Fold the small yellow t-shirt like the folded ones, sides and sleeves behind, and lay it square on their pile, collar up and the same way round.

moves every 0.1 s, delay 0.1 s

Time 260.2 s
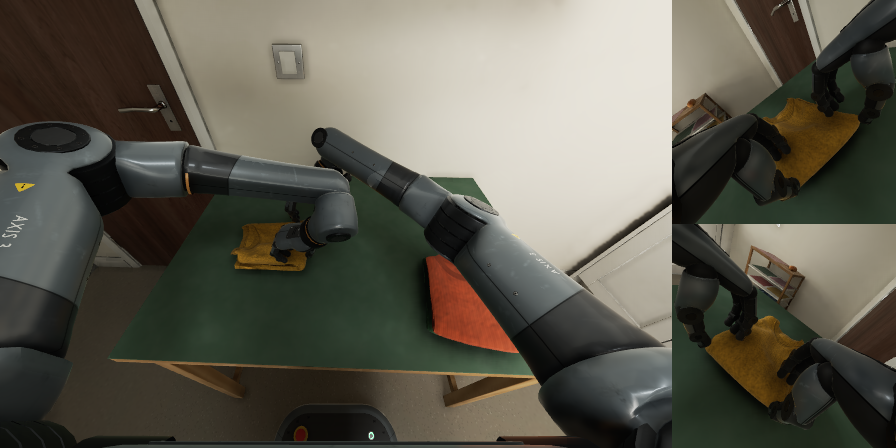C547 R476619371498599486402496482035t517521624i526572625m506573625r485573621e550568313 L475618340499599514597504476036t517479624i526427625m506427624r485427621e422540308 E500546

hold
R500502500 L500502499
R500504499 L500504499e505497501
R500507499 L500506500500500501500e507493501
R500508500500500501500 L500507500e506494501
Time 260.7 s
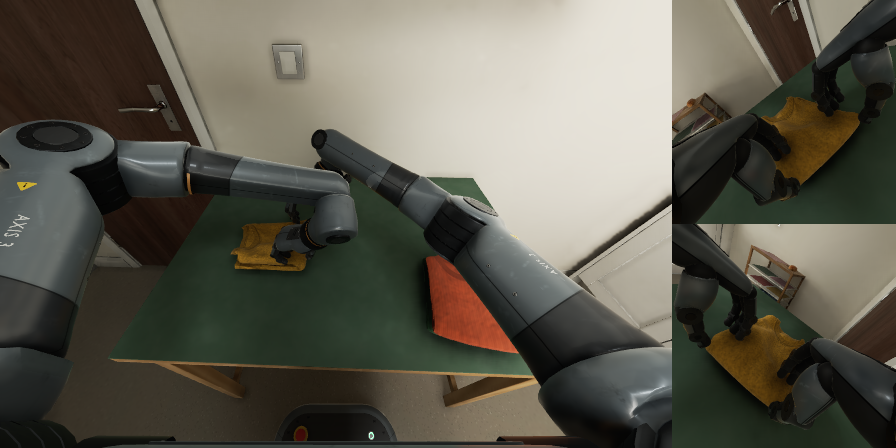C547 R476620371498599486402496482035t517521624i526572625m506573625r485573621e550568313 L475619340499599514597505476036t517479624i526427625m506427624r485427621e423539308 E500546

R501508500 L500508500
R500508500 L500509500500500501500
R499509500500499501500 L499509499
R499508500 L499508500
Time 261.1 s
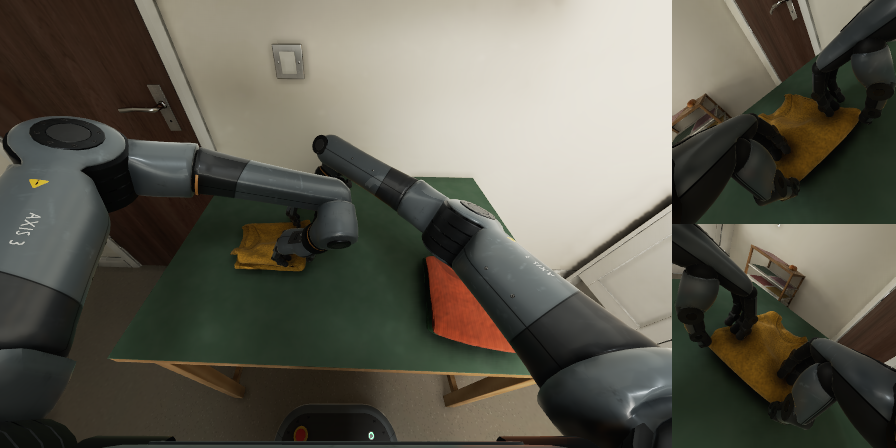C547 R476624371497599486402494482035t517521624i526572625m506573625r485573621e550570312 L475623340497599514597506476036t517479624i526427625m506427624r485427621e425539309 E500546

R500506500 L499506500
R500505499 L500505500501500501500
R500503499
hold
